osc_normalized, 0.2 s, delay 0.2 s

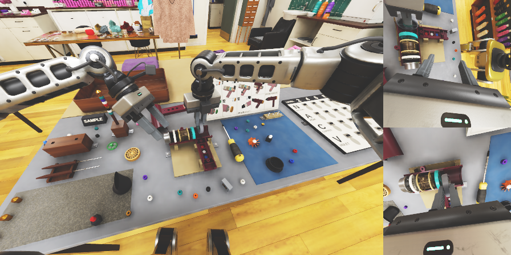R 472 -21 113, 2 1 -100, 32 -95 0, 13. L 366 95 182, -27 -60 -75, -95 6 30, 60. Base. Head 1 47. Camera 120 2 455, 68 2 -73, 2 -100 0

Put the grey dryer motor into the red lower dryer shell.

[-0.002, -0.001, -0.003, 0.005, 0.002, -0.013, 0.87, 0.000, 0.000, 0.000, 0.000, 0.000, 0.000, -0.08, 0.000, 0.000, 0.000, 0.000, 0.000]
